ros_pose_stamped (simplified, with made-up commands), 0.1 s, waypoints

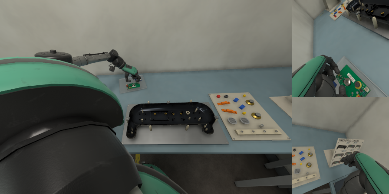R 563 -200 393, 0 0 -100, 100 0 0, 96, tips 15 -12 123, 21 106 124, 4 106 125, -13 107 122, -28 104 102. L 413 573 34, 0 -1 -100, -69 72 0, 18, tips 16 -23 106, 17 -70 108, 6 -44 74, -10 -40 66, -22 -39 59. Base. Head 47 44. Camera 96 59 521, 42 52 -74, 72 -69 -7
right_pose: {position: {x: 0.5628, y: -0.1998, z: 0.3934}, orientation: {x: -0.707, y: -0.707, z: 0.001, w: 0.001}}
right_gripper: {position: 0.0960}
right_thumb: {thumb_x: 0.0149, thumb_y: -0.0120, thumb_z: 0.1231}
right_index: {index_x: 0.0211, index_y: 0.1056, index_z: 0.1242}
right_middle: {middle_x: 0.0039, middle_y: 0.1063, middle_z: 0.1253}
right_ring: {ring_x: -0.0126, ring_y: 0.1067, ring_z: 0.1216}
right_little: {little_x: -0.0282, little_y: 0.1044, little_z: 0.1022}
left_pose: {position: {x: 0.4135, y: 0.5727, z: 0.0336}, orientation: {x: 0.375, y: -0.927, z: 0.004, w: 0.004}}
left_gripper: {position: 0.0183}
left_thumb: {thumb_x: 0.0163, thumb_y: -0.0234, thumb_z: 0.1063}
left_index: {index_x: 0.0173, index_y: -0.0695, index_z: 0.1077}
left_middle: {middle_x: 0.0059, middle_y: -0.0437, middle_z: 0.0743}
left_ring: {ring_x: -0.0100, ring_y: -0.0401, ring_z: 0.0658}
left_little: {little_x: -0.0216, little_y: -0.0391, little_z: 0.0594}
base: {forward: 0.0000, left: 0.0000, turn_left: 0.000}
head: {pan: 0.814, tilt: 0.775}

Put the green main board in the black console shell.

right_pose: {position: {x: 0.5628, y: -0.2001, z: 0.3936}, orientation: {x: -0.707, y: -0.707, z: 0.000, w: 0.000}}
left_pose: {position: {x: 0.4136, y: 0.5727, z: 0.0336}, orientation: {x: 0.375, y: -0.927, z: 0.003, w: 0.004}}
left_gripper: {position: 0.0187}
left_thumb: {thumb_x: 0.0162, thumb_y: -0.0229, thumb_z: 0.1059}
left_index: {index_x: 0.0168, index_y: -0.0698, index_z: 0.1073}
left_middle: {middle_x: 0.0059, middle_y: -0.0437, middle_z: 0.0744}
left_ring: {ring_x: -0.0101, ring_y: -0.0403, ring_z: 0.0664}
left_little: {little_x: -0.0212, little_y: -0.0393, little_z: 0.0602}
base: {forward: 0.0000, left: -0.0001, turn_left: 0.000}
head: {pan: 0.821, tilt: 0.766}
